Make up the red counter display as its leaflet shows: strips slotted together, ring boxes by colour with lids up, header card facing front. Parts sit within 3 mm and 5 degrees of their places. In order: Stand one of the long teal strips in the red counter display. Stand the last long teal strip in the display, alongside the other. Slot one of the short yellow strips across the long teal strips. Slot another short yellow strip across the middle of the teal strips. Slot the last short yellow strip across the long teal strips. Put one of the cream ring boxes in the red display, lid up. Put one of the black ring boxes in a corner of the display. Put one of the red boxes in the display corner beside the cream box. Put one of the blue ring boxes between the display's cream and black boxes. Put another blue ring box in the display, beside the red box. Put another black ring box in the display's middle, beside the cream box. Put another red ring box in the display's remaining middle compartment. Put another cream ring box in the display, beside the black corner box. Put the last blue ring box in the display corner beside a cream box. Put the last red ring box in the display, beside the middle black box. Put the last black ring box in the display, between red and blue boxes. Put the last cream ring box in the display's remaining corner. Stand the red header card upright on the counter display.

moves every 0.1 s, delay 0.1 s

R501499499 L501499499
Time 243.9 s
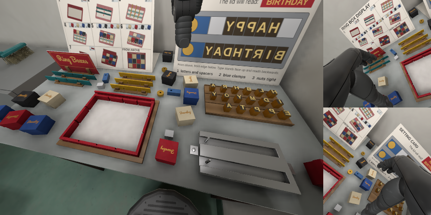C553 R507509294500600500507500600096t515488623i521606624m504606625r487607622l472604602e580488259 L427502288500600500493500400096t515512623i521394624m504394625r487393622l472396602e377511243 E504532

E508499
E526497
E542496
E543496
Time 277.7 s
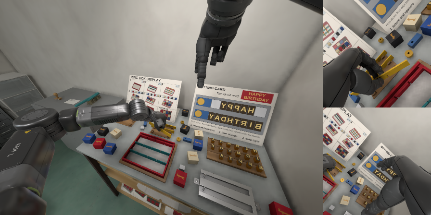C535 R528526325500600500525500597096t515488623i524605624m506606625r490540566l479539559e588508270 L497611355504600504433505426000t515461624i524448625m507448625r490460559l479460553e404560309 E515531

L499498485500520500500
L499498484500520500500r499499499l500499499e492497495
L500498483500520500500e494497496
L500498483499520500500
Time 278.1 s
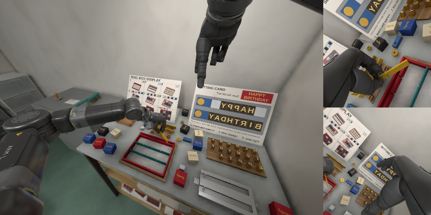C535 R528525325500600500525500597096t515488623i524605624m506606625r490540566l479539559e588508270 L496611349504600503415505447000t515461624i524448625m507448625r490459557l479459552e401559307 E515531

L499499482499520500500m499506498r500498499
L499499483500520500500
L499499483500521500500
L499500483500520500500
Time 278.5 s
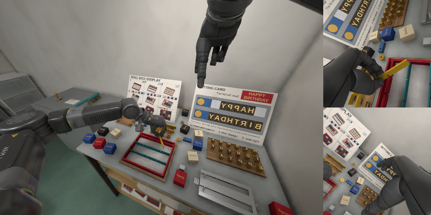C535 R528526325500600500525500597096t515488623i524605624m506606625r490540566l479539559e588508270 L496610343505600501404505473000t515461624i524448625m507448626r490457556l478459551e399560306 E515531

L499500484500520500500
L500501485500520500500
L500501486500521500500
L500501486500520501500
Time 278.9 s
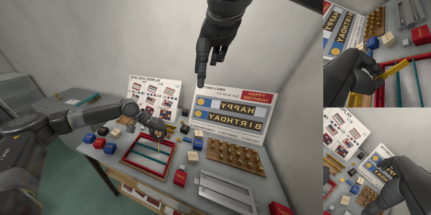C535 R528526325500600500525500597096t515488623i524605624m506606625r490540566l479539559e588508270 L495611337506600500400506501000t515461624i524448625m507448626r490457556l478459551e399562306 E515531

L500501487500520501500e507502505
L500501488500520500500e509501506
L500503488500519500500
L499508484500514500500
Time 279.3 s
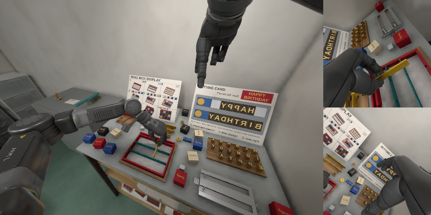C535 R528525325500600500525500597096t515488623i524605624m506606625r490540566l479539559e588508270 L495612332505600499404505529000t515461624i524448625m507448626r490457556l478459551e402563308 E515531

L499515480500508500500
L499520483
L500522491
L500515497
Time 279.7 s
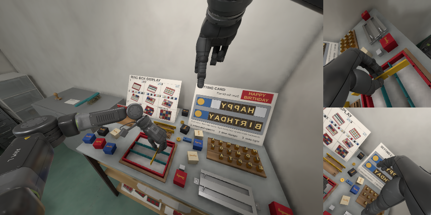C535 R528525325500600500525500597096t515488623i524605624m506606625r490540566l479539559e588508270 L495617325505600498409505541000t515461624i524448625m507448626r490457556l478459551e402566307 E515531

hold
hold
hold
L499500499499499499500
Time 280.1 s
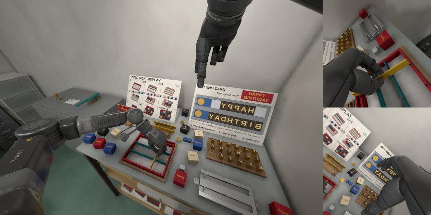C535 R528525325500600500525500597096t515488623i524605624m506606625r490540566l479539559e588508270 L495622325505600498409505541000t515461624i524448625m507448626r490457556l478459551e402568307 E515531

L499502499498498497500
L498503499498498496500
L499503499498498496500
L500503499499499497500
